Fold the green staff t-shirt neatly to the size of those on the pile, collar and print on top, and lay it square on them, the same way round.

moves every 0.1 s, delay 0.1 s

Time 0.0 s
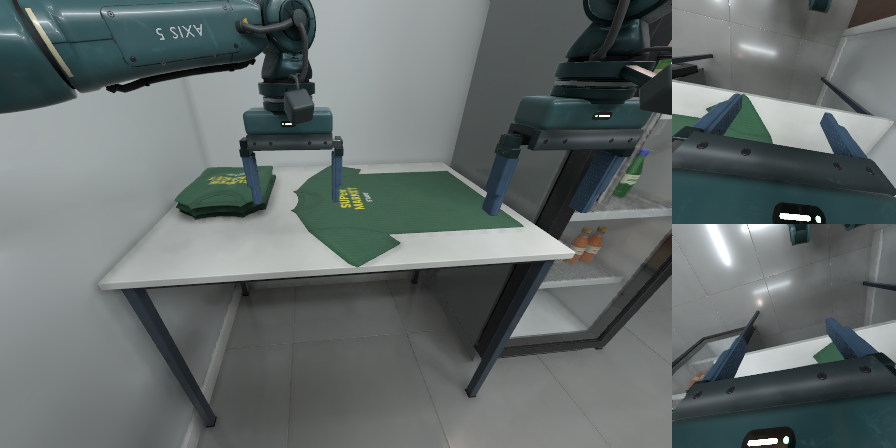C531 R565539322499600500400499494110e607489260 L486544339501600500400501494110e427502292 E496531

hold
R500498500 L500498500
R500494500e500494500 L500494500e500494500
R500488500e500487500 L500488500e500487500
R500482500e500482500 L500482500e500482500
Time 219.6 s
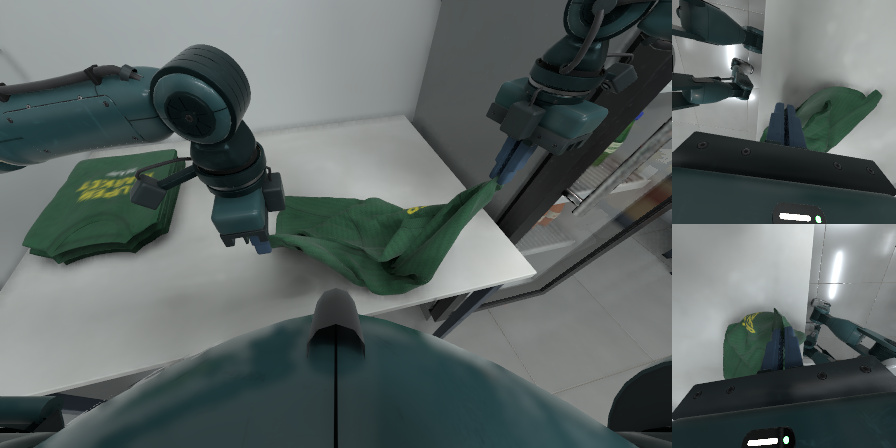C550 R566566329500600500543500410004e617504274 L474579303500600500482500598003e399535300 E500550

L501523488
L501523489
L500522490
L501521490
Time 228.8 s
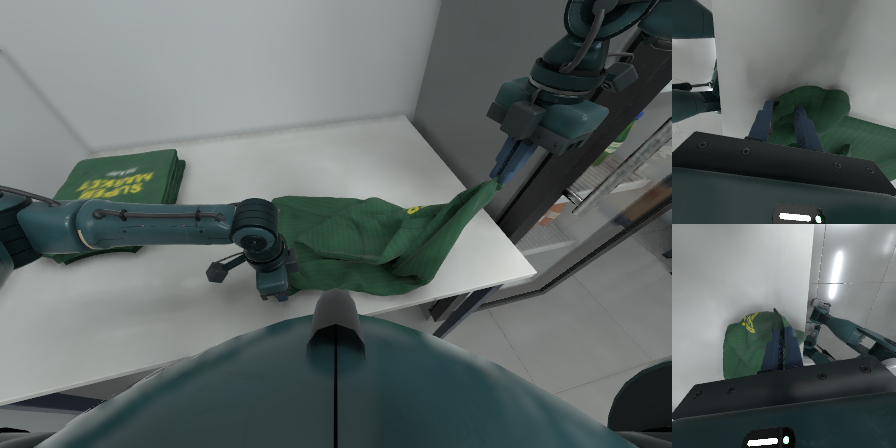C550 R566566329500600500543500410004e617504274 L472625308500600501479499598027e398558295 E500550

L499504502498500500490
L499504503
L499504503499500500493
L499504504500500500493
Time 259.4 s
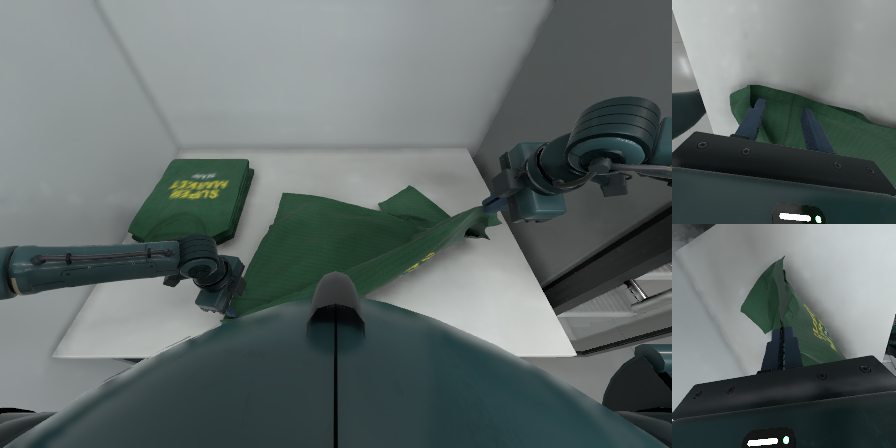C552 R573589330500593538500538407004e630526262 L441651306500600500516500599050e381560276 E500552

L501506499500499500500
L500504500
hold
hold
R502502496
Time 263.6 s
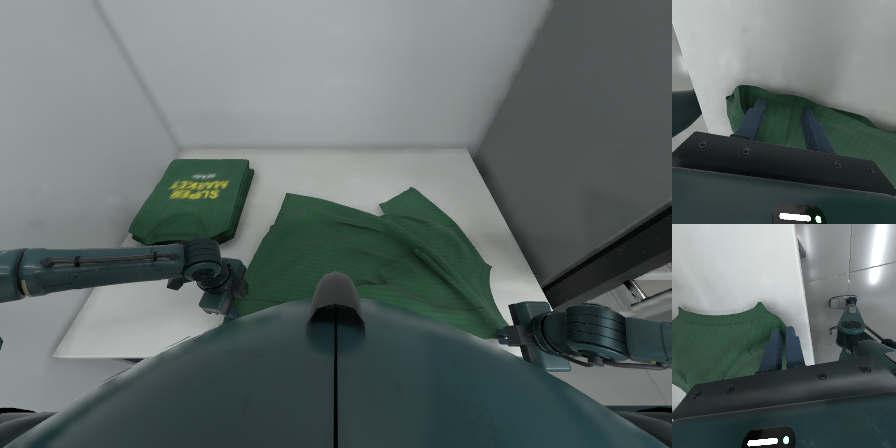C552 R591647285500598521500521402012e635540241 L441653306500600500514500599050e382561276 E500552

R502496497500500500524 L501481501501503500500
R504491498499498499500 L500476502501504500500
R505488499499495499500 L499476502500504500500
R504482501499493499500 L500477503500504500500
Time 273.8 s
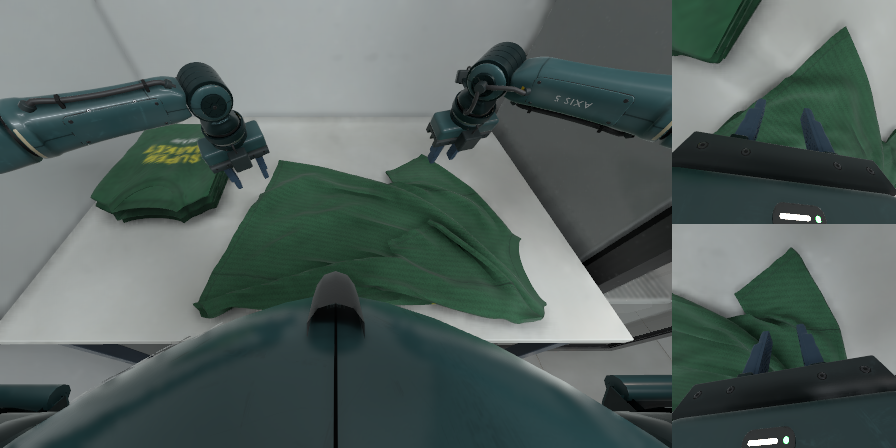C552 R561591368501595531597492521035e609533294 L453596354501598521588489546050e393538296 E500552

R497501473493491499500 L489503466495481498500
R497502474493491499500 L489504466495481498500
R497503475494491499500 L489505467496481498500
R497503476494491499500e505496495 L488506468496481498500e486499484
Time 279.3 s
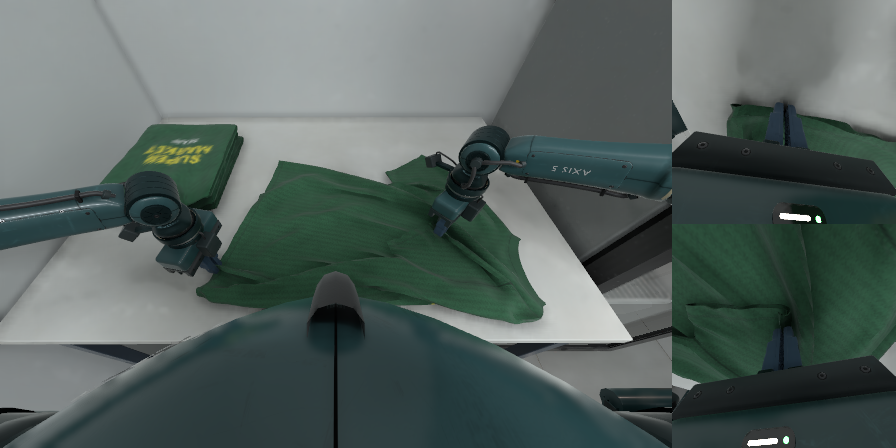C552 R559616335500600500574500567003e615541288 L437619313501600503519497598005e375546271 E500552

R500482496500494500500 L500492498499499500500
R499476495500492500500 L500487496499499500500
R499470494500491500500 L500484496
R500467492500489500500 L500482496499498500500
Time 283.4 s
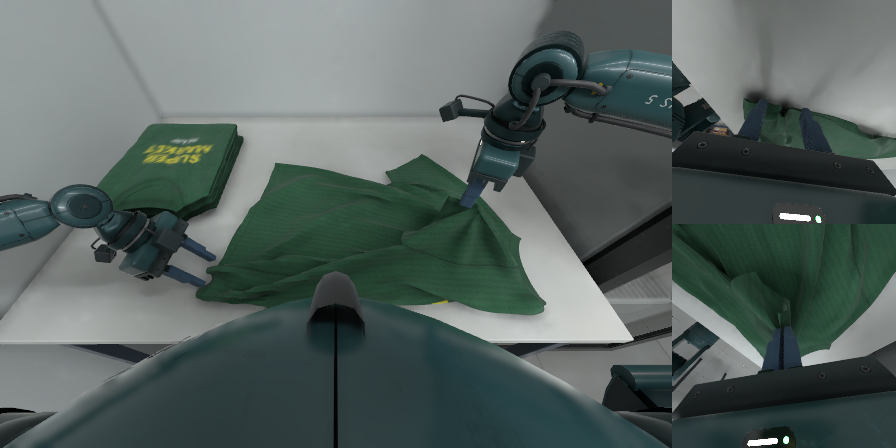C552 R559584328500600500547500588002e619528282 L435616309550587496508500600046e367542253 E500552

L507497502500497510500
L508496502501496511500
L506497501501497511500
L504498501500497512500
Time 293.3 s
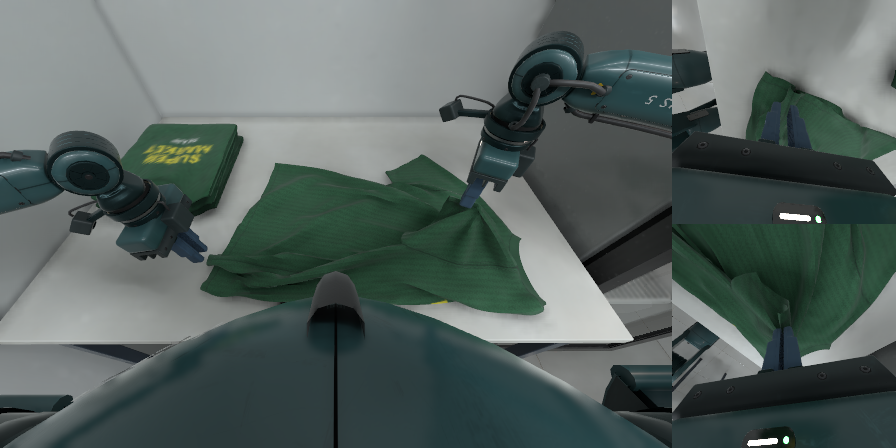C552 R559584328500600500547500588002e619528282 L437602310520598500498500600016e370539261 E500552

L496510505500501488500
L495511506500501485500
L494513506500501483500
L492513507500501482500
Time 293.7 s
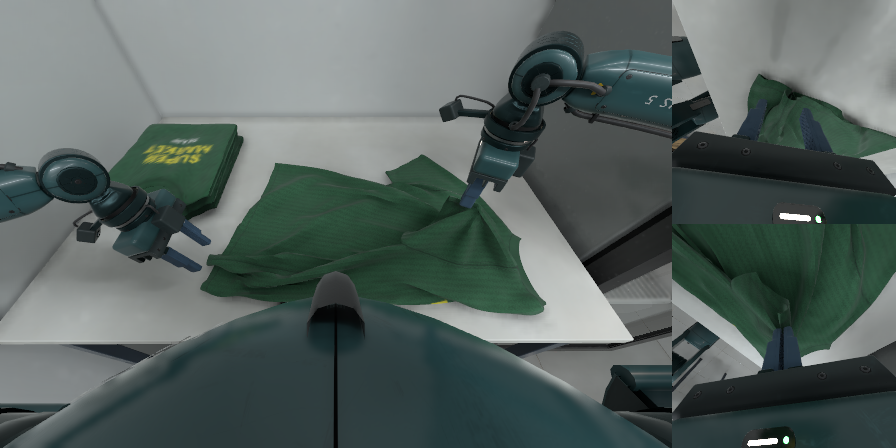C552 R559584328500600500547500588002e619528282 L435606312538592500499501600050e368540256 E500552

L492513507501501483500
L493511506501501485500
L495509505500501486500
L496507504500500489500
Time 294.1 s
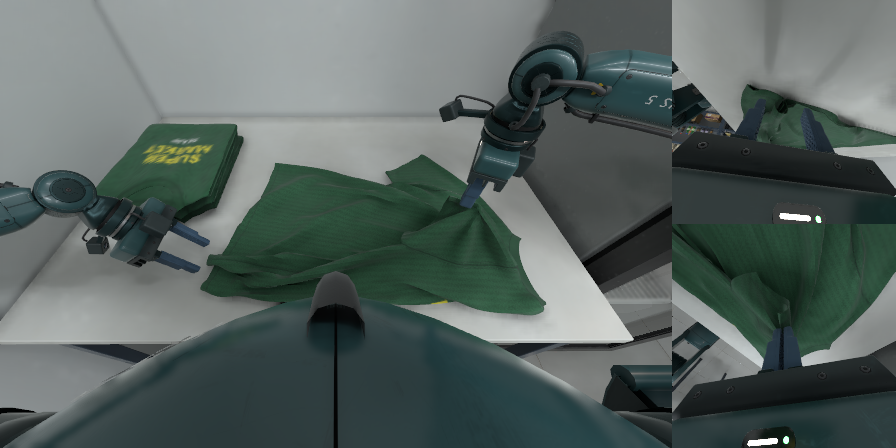C552 R559584328500600500547500588002e619528282 L432612315560580499501500600050e367541252 E500552

L497505503501500493500
L498502502
hold
L500500500500500500500
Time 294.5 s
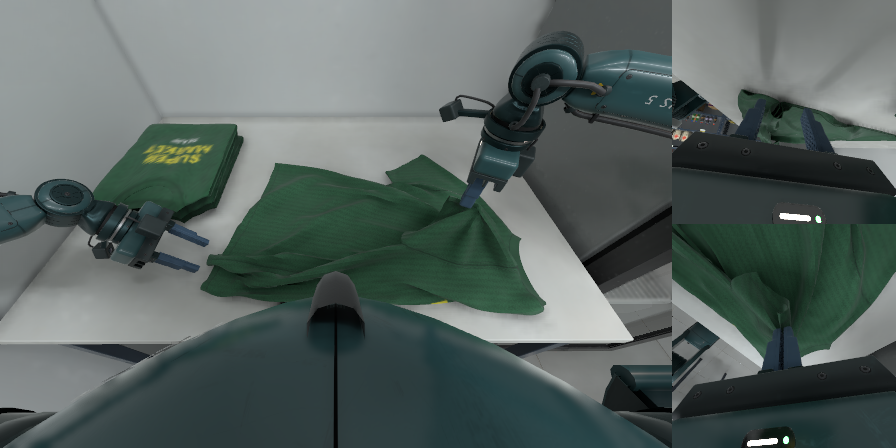C552 R559584328500600500547500588002e619528282 L431613316567574499501500600050e367543252 E500552

hold
L500501499500500500486
L502502498
L503504496
L503505495
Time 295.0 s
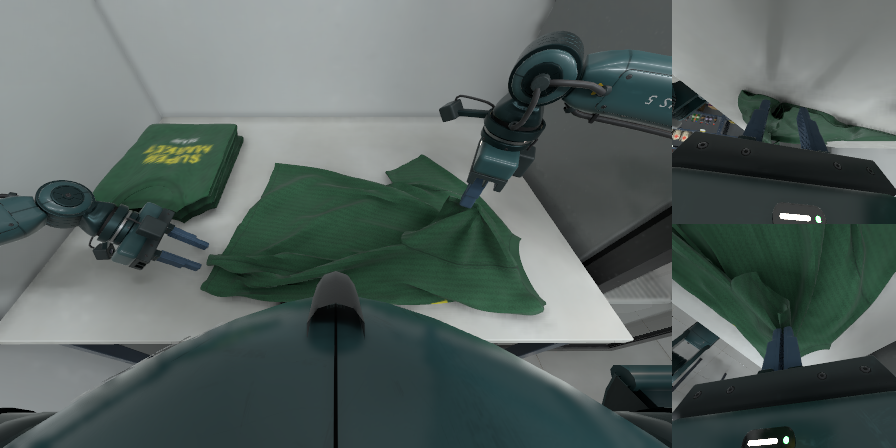C552 R559584328500600500547500588002e619528282 L432614316567574500501499600036e367543252 E500552

L503505495
L503505495
L504505495
L504505495
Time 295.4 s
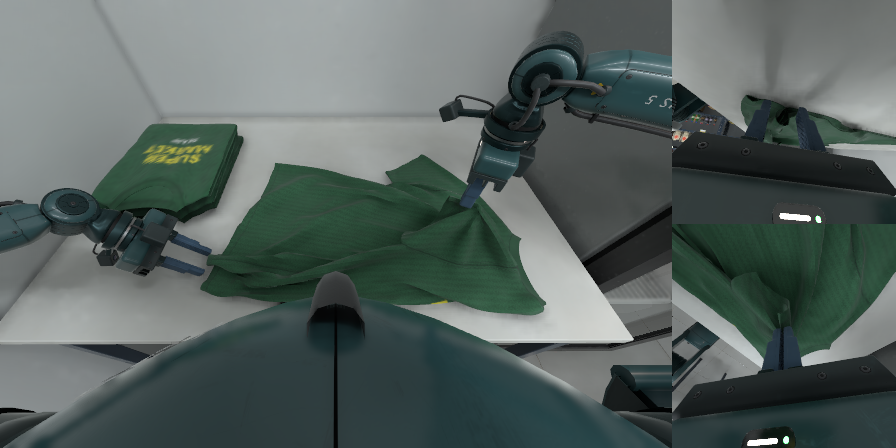C552 R559584328500600500547500588002e619528282 L433616314567574500501499600036e367543252 E500552

L503505496
hold
hold
hold
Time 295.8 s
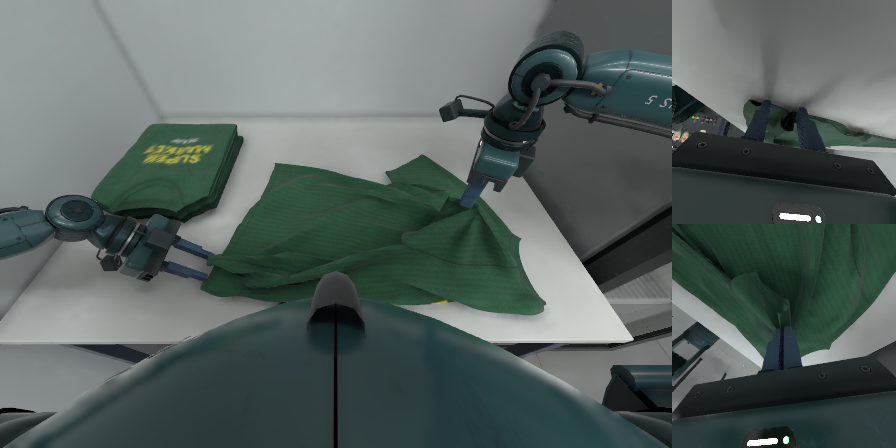C552 R559584328500600500547500588002e619528282 L434618312567574500501500600036e367543251 E500552

L502501499499500503500
L503501498499500505500
L505501498500500504500
L505500499
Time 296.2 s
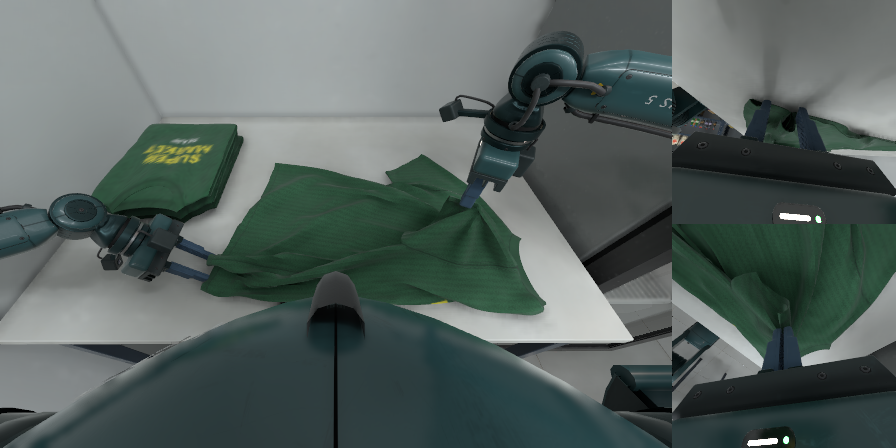C552 R559584328500600500547500588002e619528282 L435618312563577499501500600036e367543252 E500552

L506500499
L506499500
L506498500500500498500
L505496500500500497500
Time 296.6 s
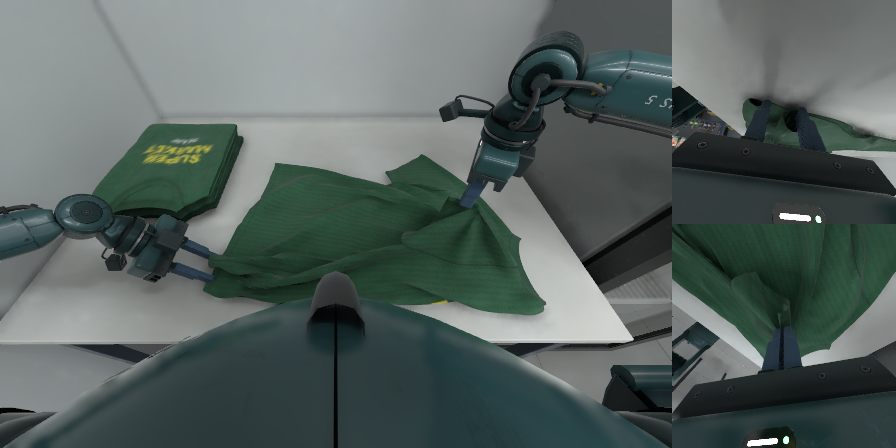C552 R559584328500600500547500588002e619528282 L437618311563578499501500600036e368544253 E500552

L504494500500500497500
L504492500500500496500
L503491499500500496500
L502491499500500497500
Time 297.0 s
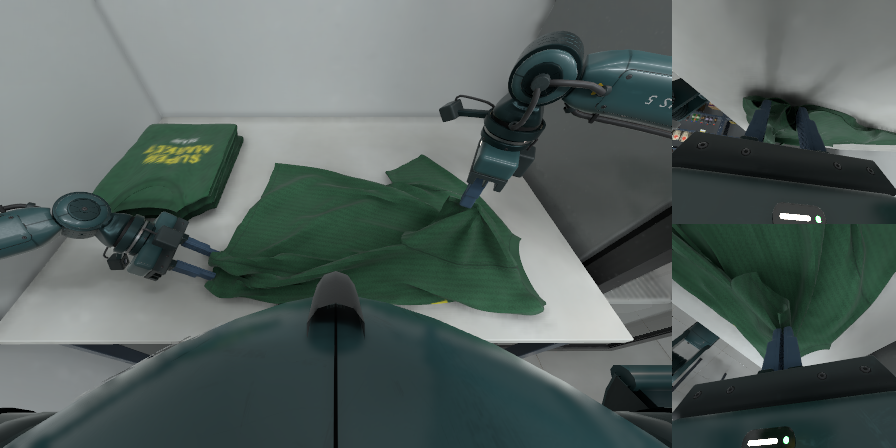C552 R559584328500600500547500588002e619528282 L439615311567574499501500600036e367543252 E500552

L502491500500500497500
L502490500500500497500
L501488500500500497500
L501488499500501497500
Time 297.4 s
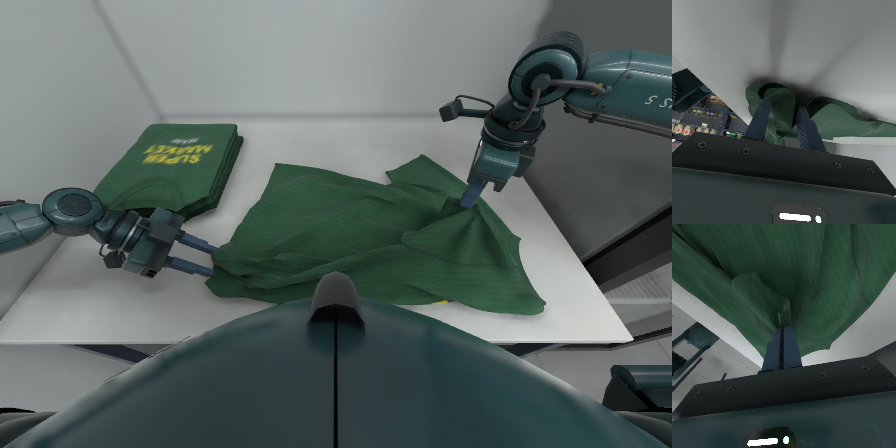C552 R559584328500600500547500588002e619528282 L440611311570571499501500600036e367543251 E500552

L500493499
L500498500500500499500
hold
hold
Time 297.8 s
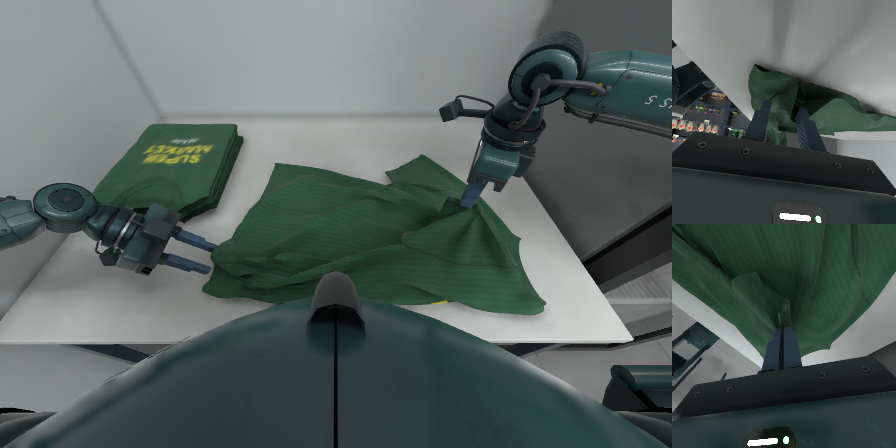C552 R559584328500600500547500588002e619528282 L440608311572569499502500600036e367542250 E500552

L502500499500500498500
L504500499500500496500
L505500498500500496500
L506500498500500496500
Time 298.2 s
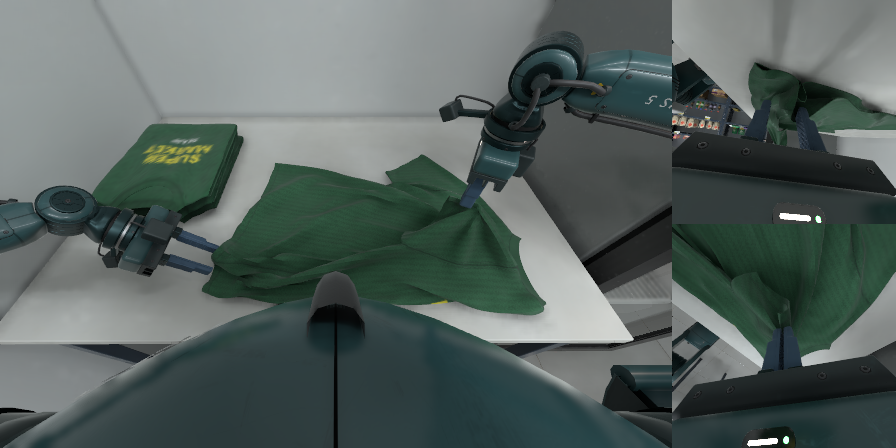C552 R559584328500600500547500588002e619528282 L441608311574567499502500600036e367542250 E500552

L506500498500500495500
L505500498500500495500
L505500498500500495500
L505500498500500496500
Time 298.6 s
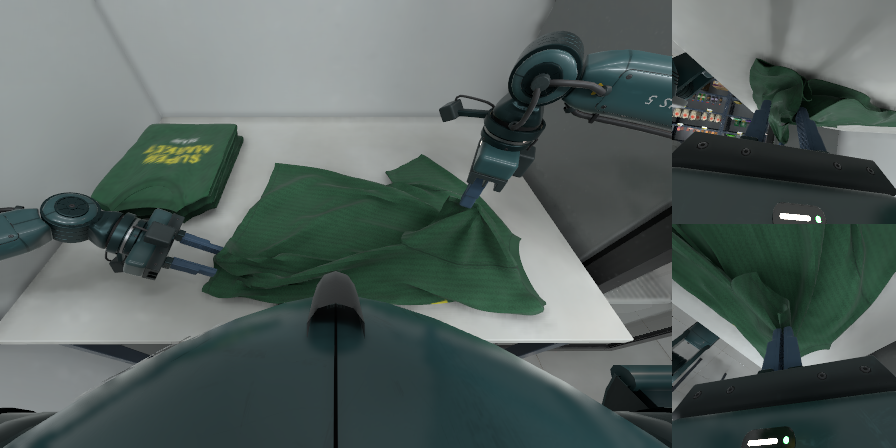C552 R559584328500600500547500588002e619528282 L444608310579561499501500600036e367543250 E500552

L503500499
L501500499500500499500
hold
hold
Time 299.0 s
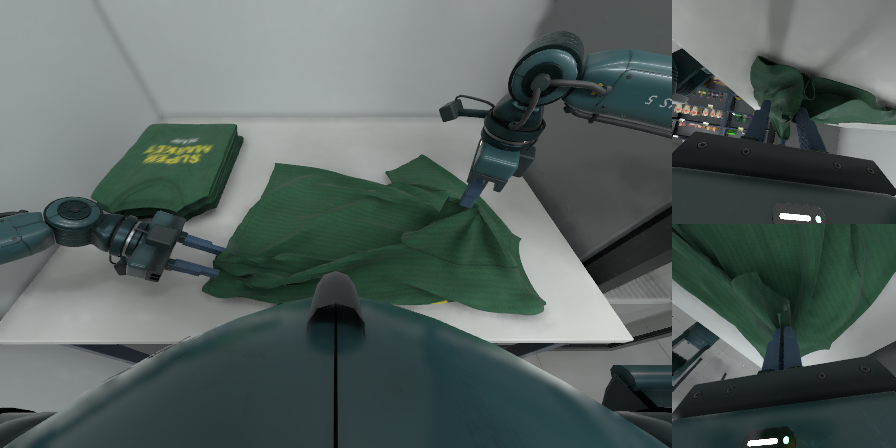C552 R559584328500600500547500588002e619528282 L445608309581559499502500600036e367543250 E500552

L500500502500500500492
L500500504500500500484
L500500504
L500500504500500500488
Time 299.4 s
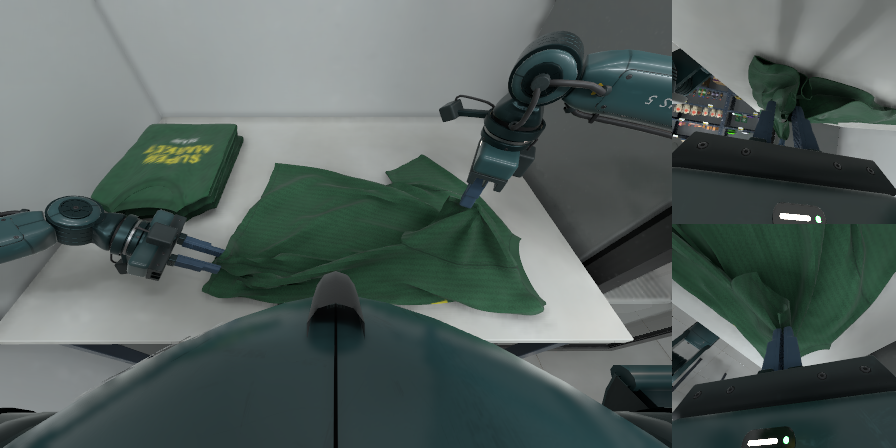C552 R559584328500600500547500588002e619528282 L445608310581559499501500600021e367544251 E500552

L500500504
L500500504500500500494
L500500504
L500500504
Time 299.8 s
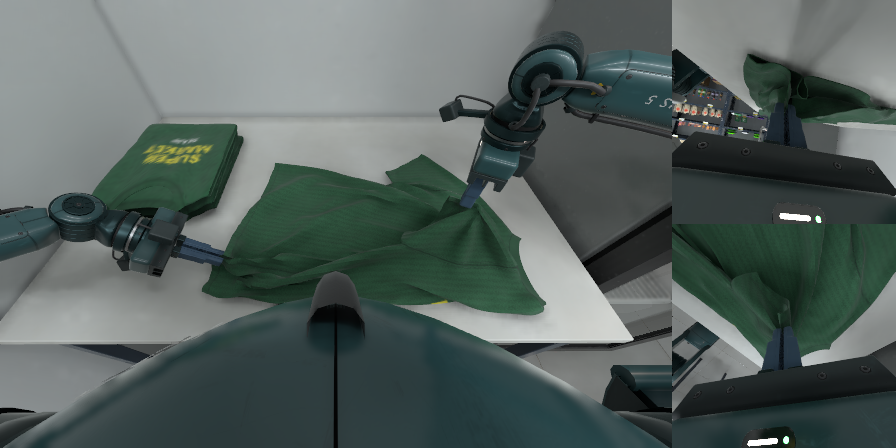C552 R559584328500600500547500588002e619528282 L445608312581559499501500600003e367544252 E500552

L500500503
hold
hold
L500500500500500500495
hold
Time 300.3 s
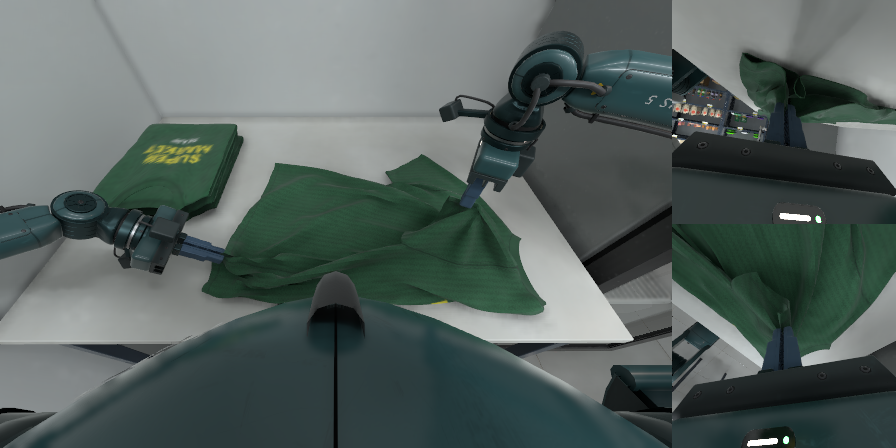C552 R559584328500600500547500588002e619528282 L445608313581559499501500600003e368545253 E500552

hold
hold
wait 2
R500496498500499500500 L500496499
R501491496501498500500 L499491497500500501500
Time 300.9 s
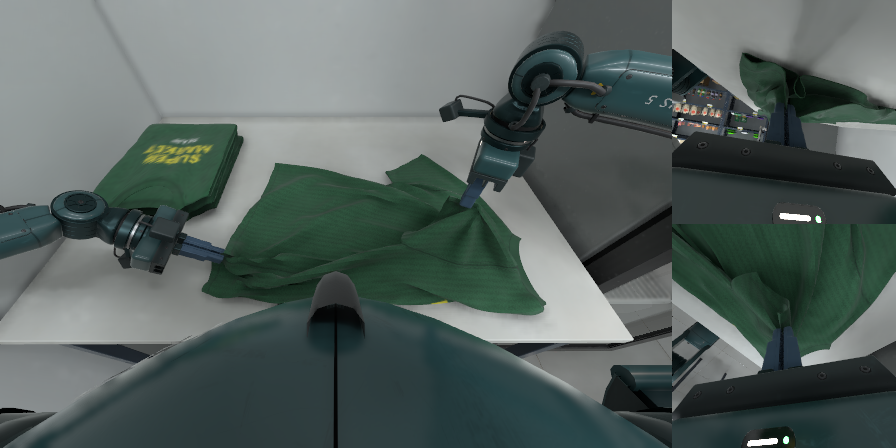C552 R559584328500600500547500588002e619528282 L445608313581559499501500600003e368545253 E500552

R501485494503497499500 L498485496500500502500
R501481493503497499500 L497481496501500502500
R502476491504496499500 L496477496501500503500
R502474490504496500500 L496475496501499503500
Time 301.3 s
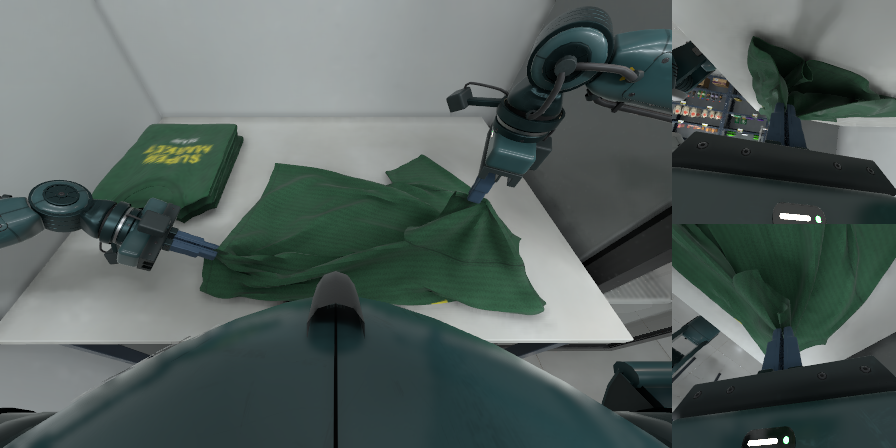C552 R560577325501600504543496590002e621527280 L444601311579561499501499600003e367542250 E500552

R502473490504496500500 L496473496501499503500
R502473491504495499500 L496473497500500503500
R502474493504495499500 L496475498500500503500
R502475494504496499500 L496475499501500503500
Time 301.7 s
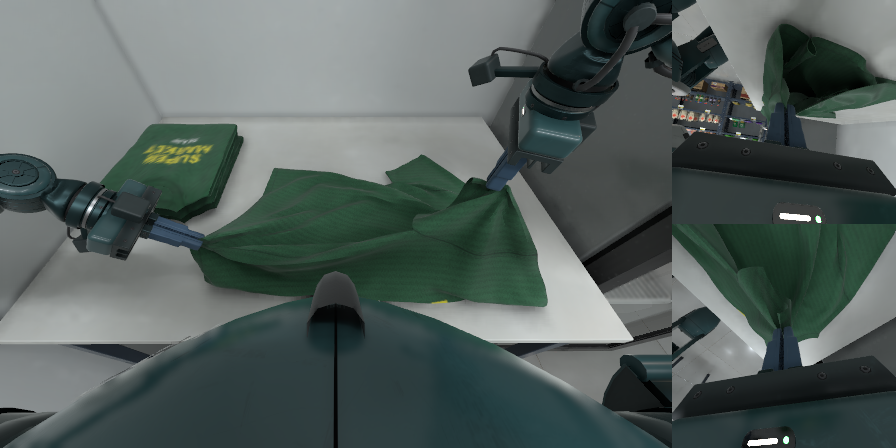C552 R561565321501599511537490593002e623524276 L442590310576565501501498600003e366538244 E500552

R502475495504496499500e502489493 L495475499501500503500
R502475496504495499500 L496475499501500503500
R503475498505495499500 L496476500501499504500
R503476499505496499500 L496476501501499504500
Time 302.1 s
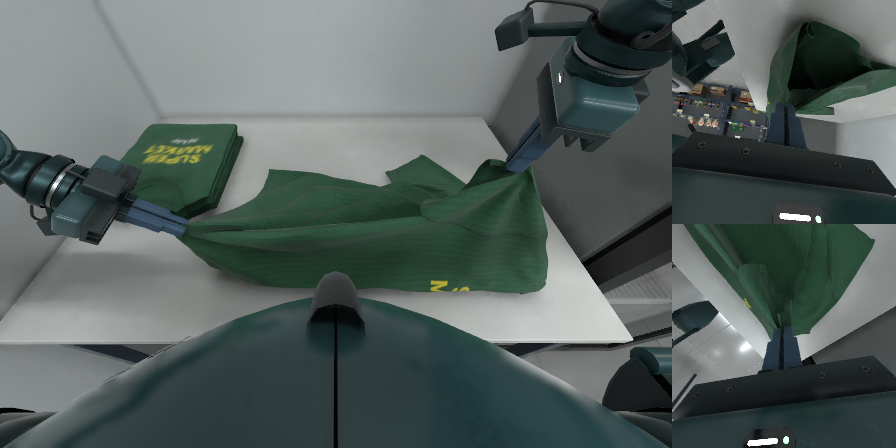C552 R561554319501599517530483594002e624520273 L440579310573569502500497600003e366536242 E500552

R503476500506496499500 L496476502501500503500
R502476502507496498500 L496477503502500502500
R502477503507496498500 L497478505503499501500
R502477503507496497500 L496477507503498502500
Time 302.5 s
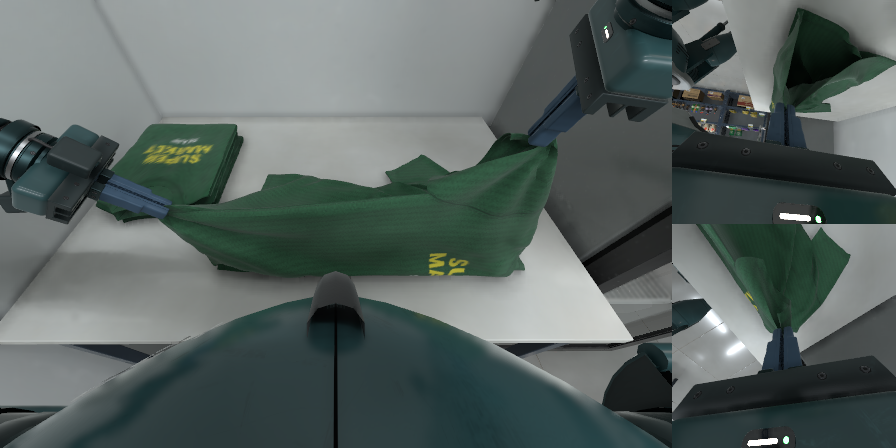C552 R563544319502596527524474593002e624517271 L438569311569572505499494600003e366535241 E500552

R503477503508496497500 L496477510503498502500
R503477504508496498500 L497478512503499502500
R503478505508496498500 L497479514503499502500
R503478505508496498500 L497479515503499502500
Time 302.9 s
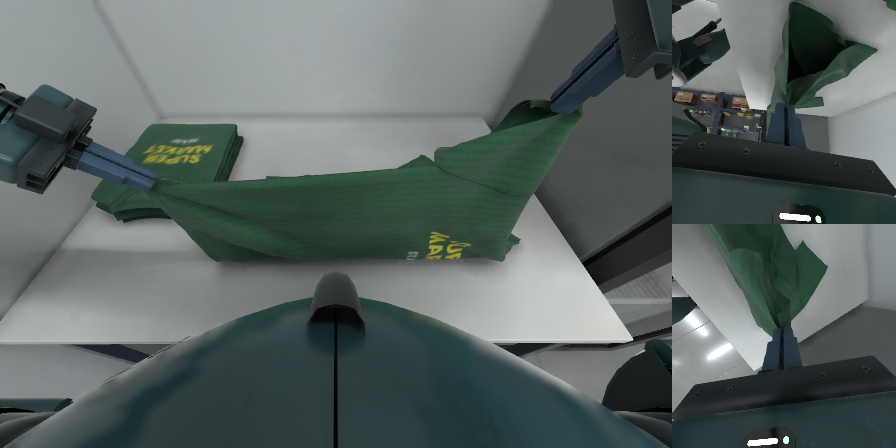C552 R564534321503593538517462591002e624514270 L437559315567574509498490599003e366535244 E500552

R503478505508496498500e500493495 L496479517503499502500e502496515
R503478506508496498500 L496479519504498502500
R503479507508496498500 L497479520504498503500
R502480508508497498500 L497481520503499503500
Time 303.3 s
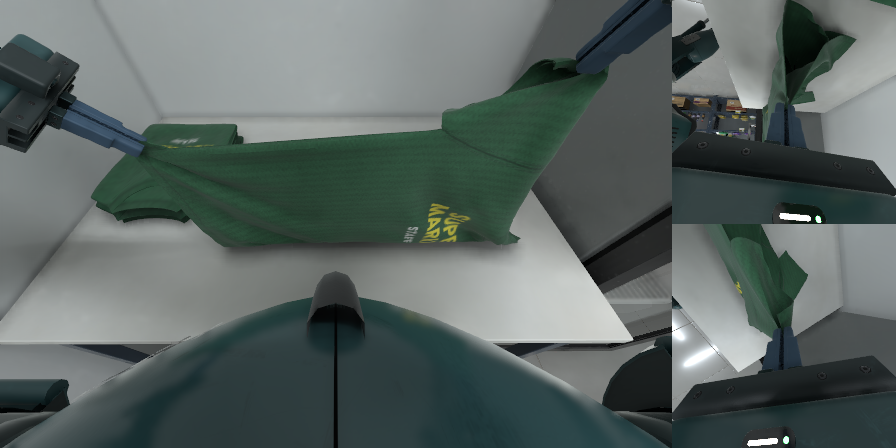C552 R565524323503587548510452587002e624512269 L435550323564575514496485599003e367534251 E500552

R502481509507497498500 L497482519503499502500
R502484508506497498500 L497485518503498501500
R502488506505498498500 L498488514502499501500
R502492504504498499500 L499492509501499501500
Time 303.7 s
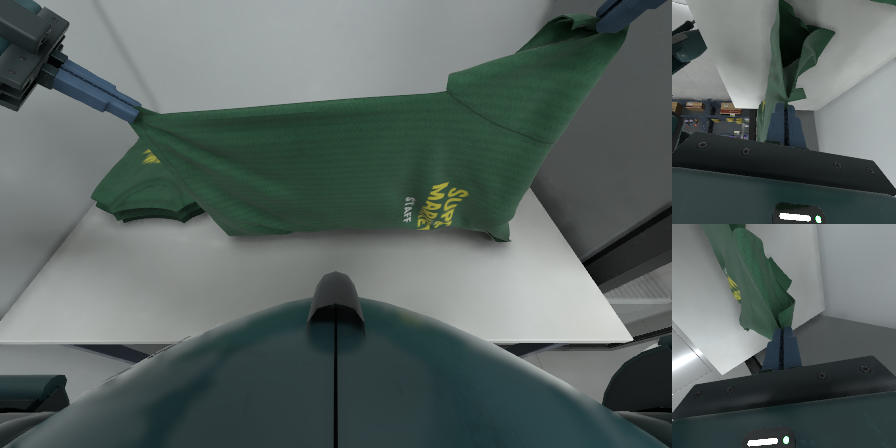C552 R566517327503582557505443582002e623510269 L434543331562576518495481598003e369532259 E500552

R501495502502499499500 L499496505
hold
hold
hold
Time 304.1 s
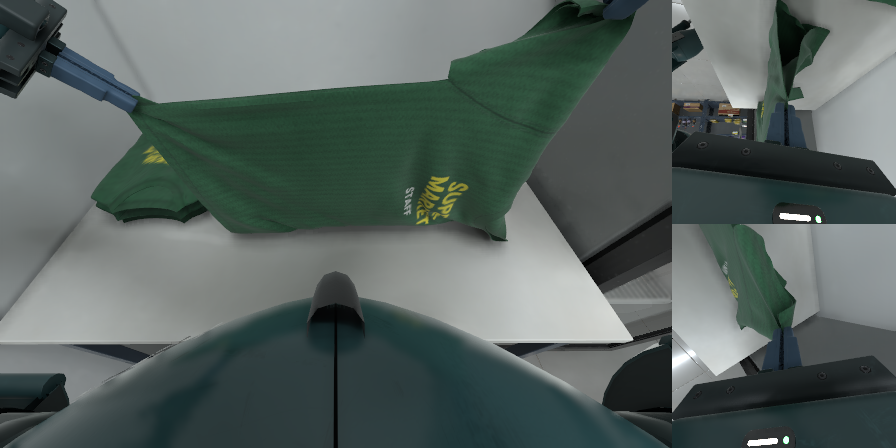C552 R566515327503581559504441581002e623510269 L434541333562576519494480598003e370532261 E500552

hold
hold
hold
hold
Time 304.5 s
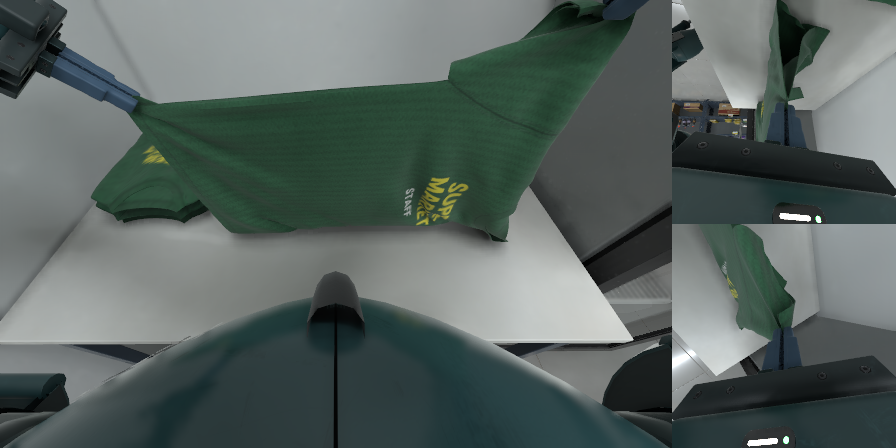C552 R566515327503581559504441581002e623510269 L434541333562576519494480598003e370532261 E500552

hold
hold
hold
hold
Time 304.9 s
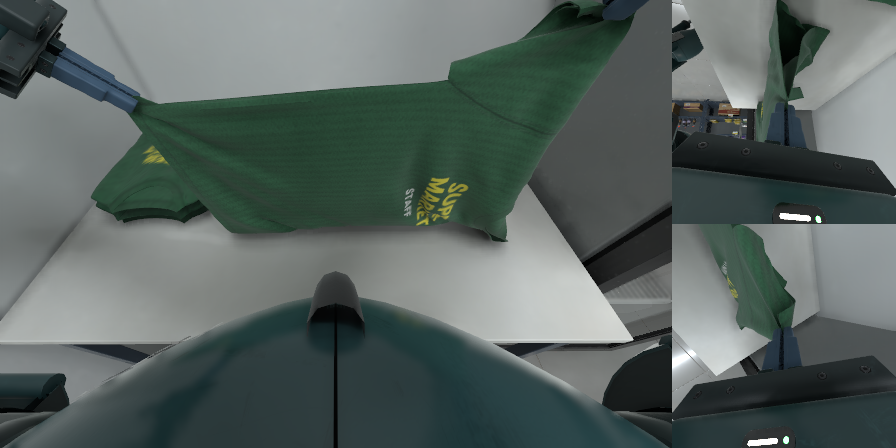C552 R566515327503581559504441581002e623510269 L434541333562576519494480598003e370532261 E500552

hold
hold
hold
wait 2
R500497504501500500500 L500494504502500500500
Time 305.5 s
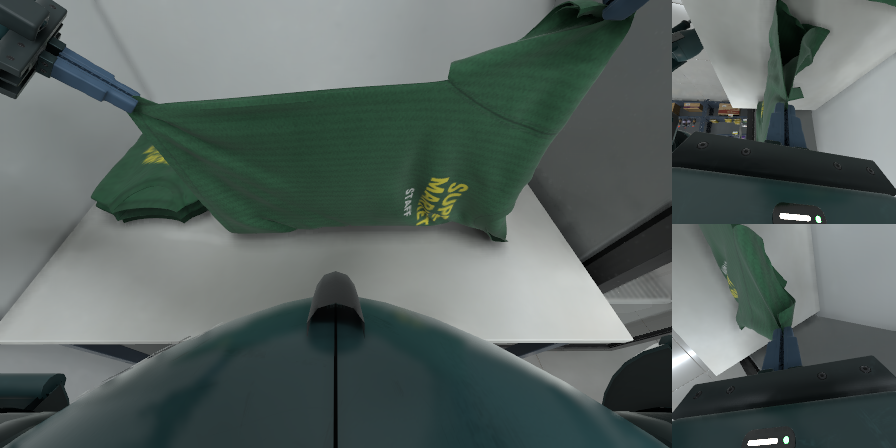C552 R566515327503581559504441581002e623510269 L434541333562576519494480598003e370532261 E500552

R501493508502500500500 L500488509503499500500
R502489514504500500500 L501481515504498500500
R502485518505500499500 L502475519506498500500
R502481523506500499500 L502469524507498500500e509487518
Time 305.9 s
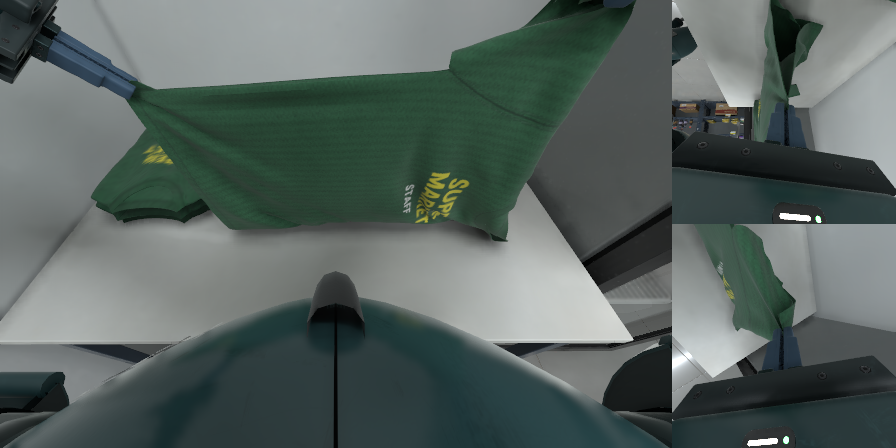C552 R567512331503579561504439579002e622509270 L434537336561576523493477597003e371531264 E500552

R502478526507500500500 L502465527508497499500
R503477526508500500500e493492505 L502465528509497499500
R503477526508500499500e493491505 L503467528509497499500
R503476527507500499500 L503468528509497499500
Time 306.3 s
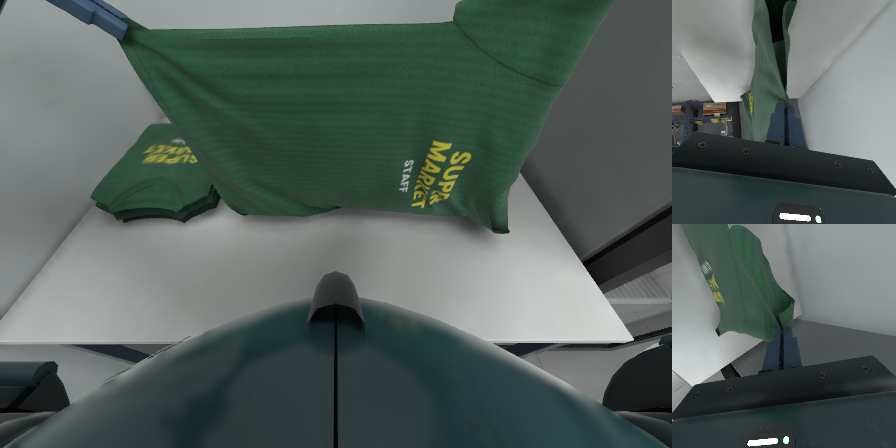C552 R567504341503573568504432573002e619506273 L435523347561572533490466594003e375525272 E500552

R503476527507500500500 L502469528509497499500
R503476527508500500500 L502471528509496500500
R504476527508500499500 L503471528510496500500
R503476528508500499500 L503471528510496501500
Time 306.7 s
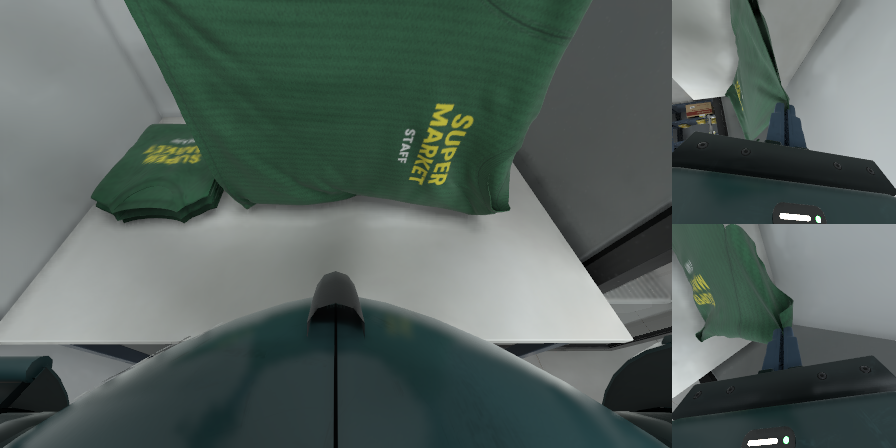C552 R569494353503566575503425566002e615503277 L437510359560567544485455588003e381520280 E500552

R503475528507500500500 L502472528510496501500
R504474528507500500500 L503474528510496501500
R504475527508500499500 L503476527510496501500
R503477525507501499500 L503478525509496501500
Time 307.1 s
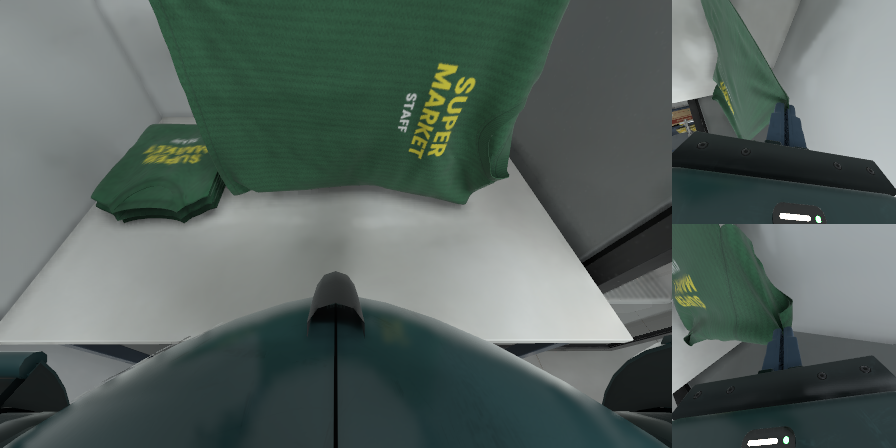C552 R570483365503558581503419558002e610500281 L438498372557560556482443580003e388515287 E500552

R503480521506501500500 L502481521507497500500e513488507
R502484516505500500500 L501486516506497500500
R502489511504500500500 L501490511504498500500
R501494506 L500496506502499501500
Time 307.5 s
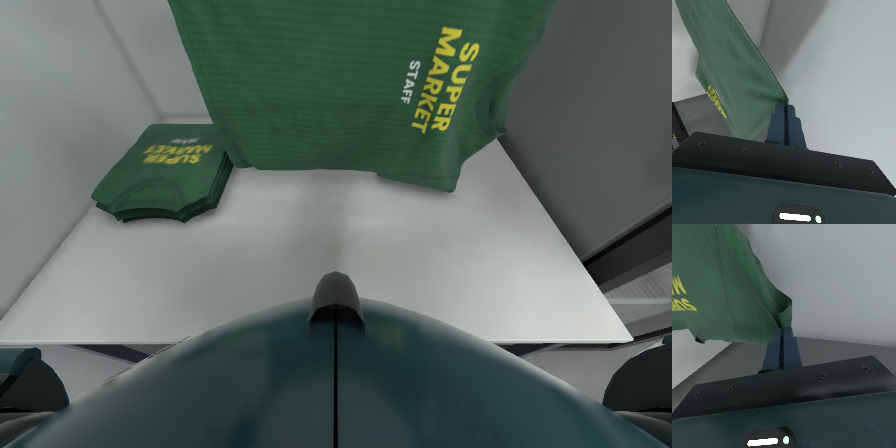C552 R571475374504551586503414551002e604497284 L439490381554554565479435573003e394510291 E500552

L500499502
hold
hold
hold
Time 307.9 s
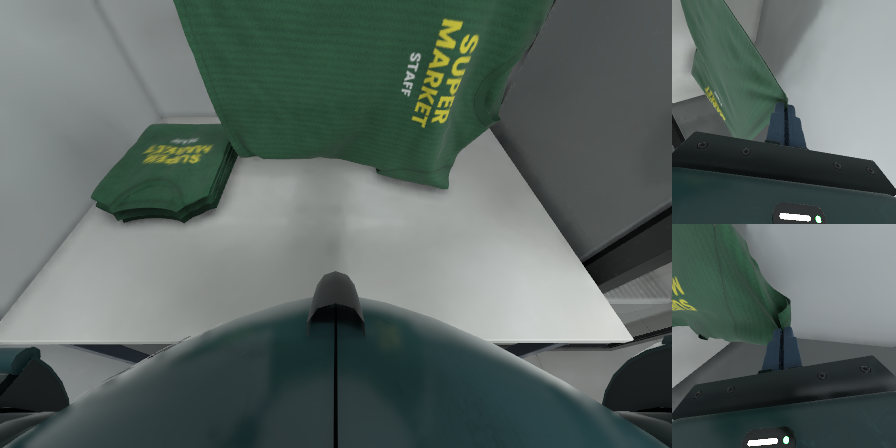C552 R572473376504550587503413550002e603497285 L439489383553553566479433571003e395509291 E500552

hold
hold
hold
hold
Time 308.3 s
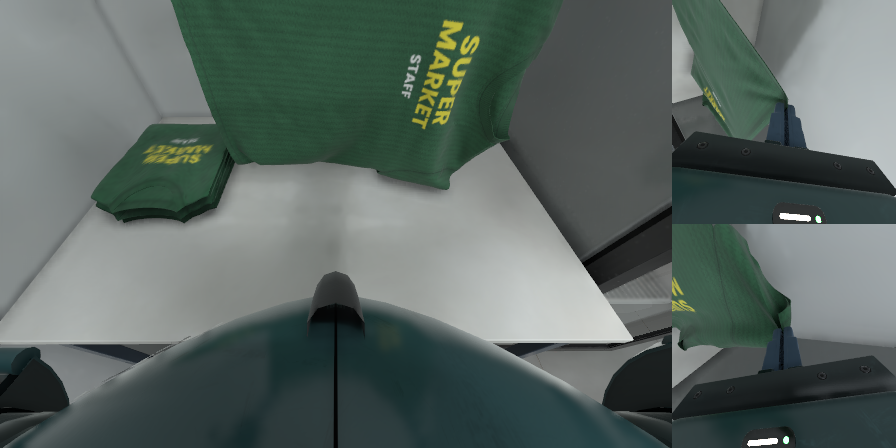C552 R572473376504550587503413550002e604497285 L439489382553553566479433571003e395509291 E500552

hold
hold
hold
hold
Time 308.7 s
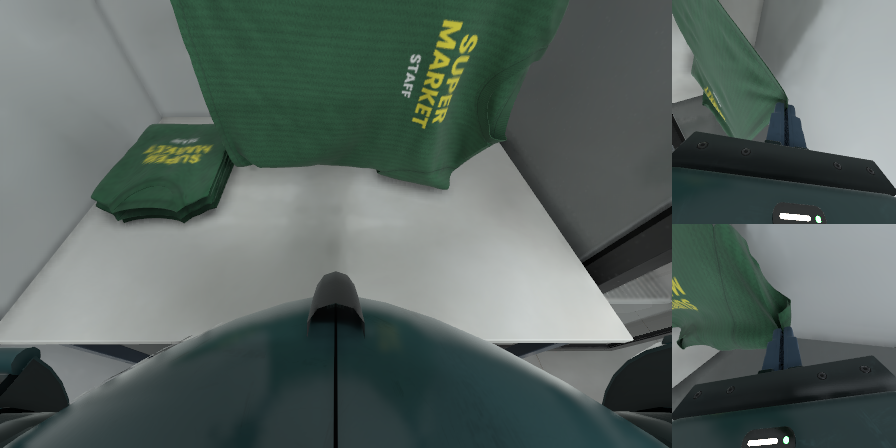C552 R572473376504550587503413550002e604497285 L439489382553553566479433571003e395509291 E500552

hold
hold
hold
hold
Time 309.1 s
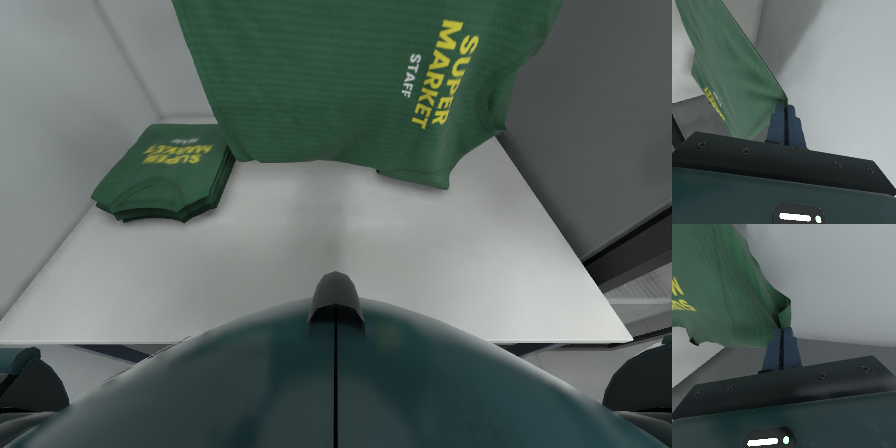C552 R572473376504550587503413550002e604497285 L439489382553553566479433571003e395509291 E500552

hold
hold
hold
hold
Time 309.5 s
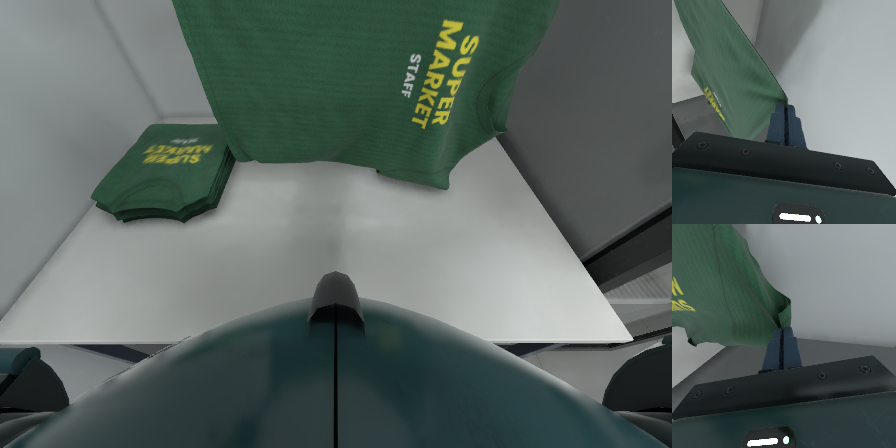C552 R572473376504550587503413550002e604497285 L439489382553553566479433571003e395509291 E500552

hold
hold
hold
hold
